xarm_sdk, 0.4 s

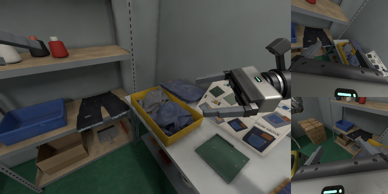R 340 -214 1201, 39 86 -34, 92 -34 21, 110. L 447 242 1301, 87 -31 -38, -20 -93 30, 110. Base. Camera 127 -15 1361, 81 -15 -56, -18 -98 0
right.set_servo_cartesian([340.3, -213.5, 1201.1, 147.9, -66.6, 99.6])
right.set_gripper_position(850)
left.set_servo_cartesian([447.2, 242.0, 1301.3, 141.3, -61.0, 23.0])
left.set_gripper_position(850)
base.move(0.0, 0.0, 0.0)

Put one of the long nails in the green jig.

right.set_servo_cartesian([340.3, -213.8, 1200.8, 148.0, -66.6, 99.6])
left.set_servo_cartesian([447.6, 241.0, 1301.0, 141.4, -61.0, 23.0])
base.move(2.6, -0.1, -10.9)
